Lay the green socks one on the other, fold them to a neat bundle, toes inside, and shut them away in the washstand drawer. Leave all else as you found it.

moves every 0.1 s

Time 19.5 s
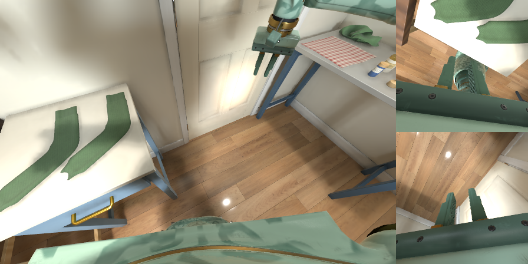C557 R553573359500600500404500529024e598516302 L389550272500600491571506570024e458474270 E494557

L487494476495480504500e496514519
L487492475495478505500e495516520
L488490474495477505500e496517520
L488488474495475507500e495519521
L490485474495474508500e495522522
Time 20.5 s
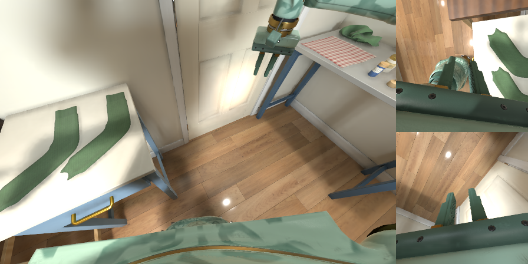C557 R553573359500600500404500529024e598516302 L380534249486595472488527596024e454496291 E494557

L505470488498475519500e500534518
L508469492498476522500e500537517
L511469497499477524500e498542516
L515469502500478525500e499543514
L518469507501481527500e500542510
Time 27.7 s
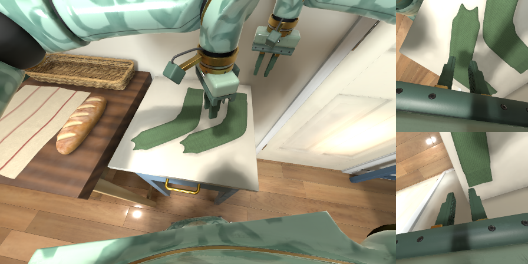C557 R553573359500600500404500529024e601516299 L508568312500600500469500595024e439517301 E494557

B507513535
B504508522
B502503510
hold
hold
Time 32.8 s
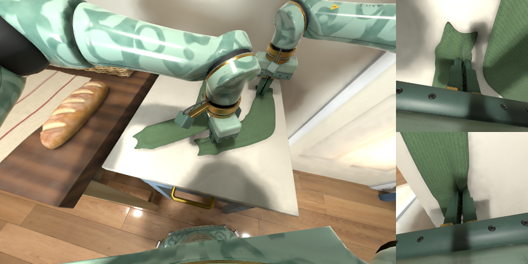C557 R554585347500600500404500528005e605522296 L511584301500600500468500595005e439517299 E494557

R500502500500499500500 L499501500
R499494500 L498493500
R497484500500501500500 L497484500500501500500
R493471499 L495472499500502500500
R489463499500502500500 L492465498
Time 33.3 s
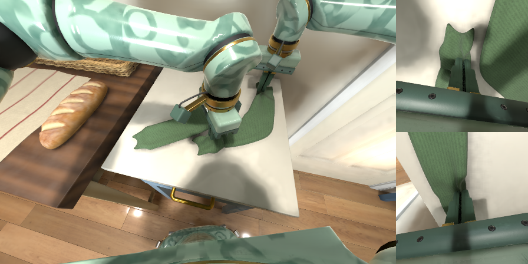C557 R553578347500600500404500528002e604519296 L509578300500600500468500595002e437514297 E494557

R482461499500500500500 L485463497
R474464500500498500500 L478465496500498501500
R465470499500496500500 L470469495500496500500
R458477499500496500500 L463475495500495500500
R453488499500497500500 L457487494
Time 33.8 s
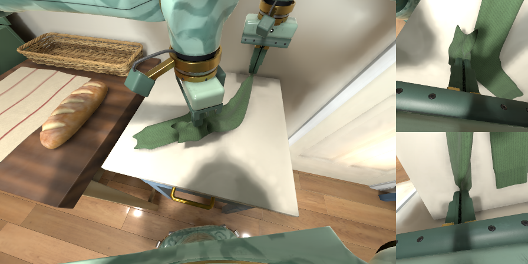C557 R538562347500600500403501525002e593510300 L496561299501600500465500594002e424504292 E494557

R452498498 L455497494
R460503498 L462503494
R471504499 L472504495
R484502499 L485503497
hold
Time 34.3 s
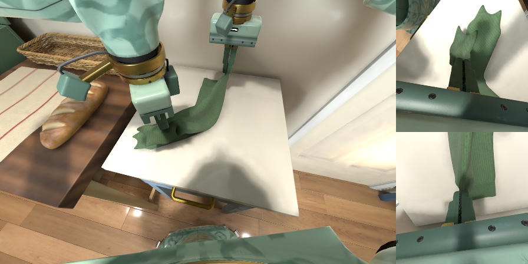C557 R520562346501600499403501524002e580509305 L480561297501600500464500593002e408504287 E494557

R500500500
hold
hold
hold
hold
hold
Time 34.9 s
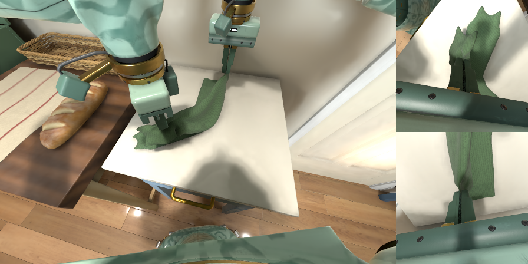C557 R520562346500600499403500524002e580510305 L479561297500600500464500593002e408504287 E494557

hold
hold
R497507503 L496507503
R492515507 L491515507
R487524511 L486524511
R485529513 L484529513
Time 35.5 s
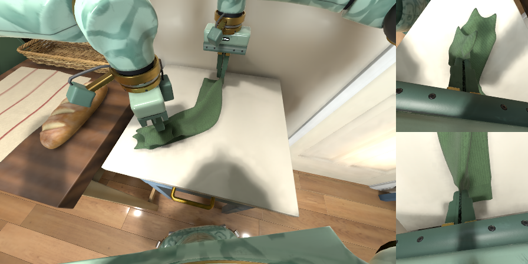C557 R516570350500600499403501524002e576513307 L475569300500600500464500593002e405508287 E494557

R484529514 L483529513
R484526514 L484526513
R485522512 L485522512
R488519510 L487518510
R492513507 L491513507
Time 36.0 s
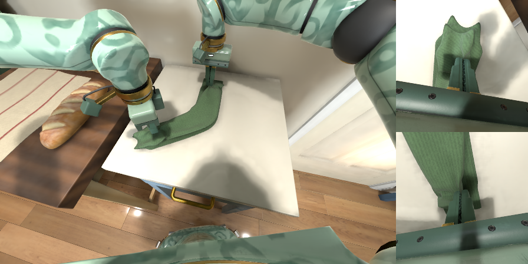C557 R508582356500600499403500524002e565521311 L468581307500600500464500593002e399515287 E494557

R494508505 L494508505
hold
R499501500501500500500 L499501500
hold
hold
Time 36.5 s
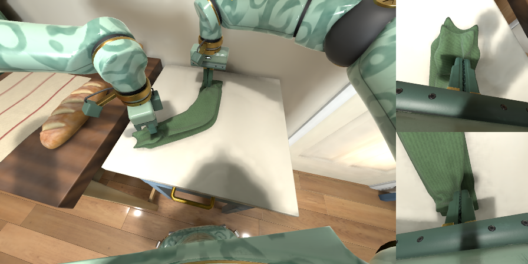C557 R507584357500600500403500524002e563523311 L467583308500600500464500593002e398517286 E494557

hold
R500500500500500500528 L500499499500500500528
R500500500500501500500 L500499500500501500500
R500500499500502500500 L500499500500502500500
R500498499 L500498499
R500490499 L501490499500501500500
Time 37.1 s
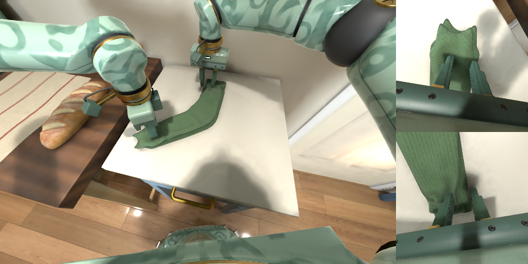C557 R507584357500600500403500526030e563523311 L467583308500600500465500594030e398516286 E494557

R502481499500502500500 L500482499500502500500
R509476497500508500500 L498479497500509500500
R518476495499516500500 L496481495501517500500
R527483493498525500500 L496487495502525499500
R534490491498532499500 L497494495502531499500
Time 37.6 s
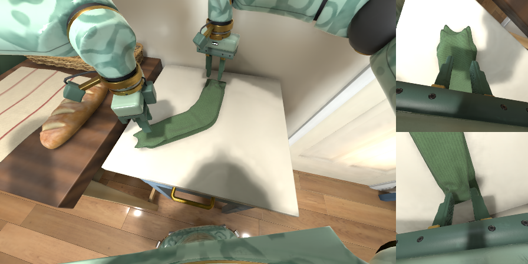C557 R514573356500600499411501546030e570517310 L465574307501600502488499599030e396511283 E494557

R537495490498534499500 L497497496502534499500
R537494491498535499500 L496498496502534500500
R537494490497535499500 L496499495502534500500
R537495490497534499500 L496499494501534499500
R537495490497534499500 L495499494501535499500
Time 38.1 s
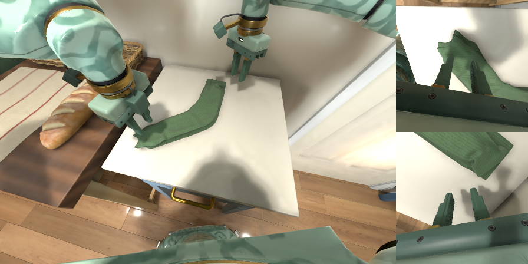C557 R533571351500600494456505589030e587516305 L463573304504600504548495588030e393510280 E494557

R536494490498535498500 L495499493502535499500
R536494490498535498500 L495499493502534499500
R535495491498533499500 L496500494502533499500
R530496493498528499500 L497500495502528499500
R522497494498521499500 L497499496501521500500
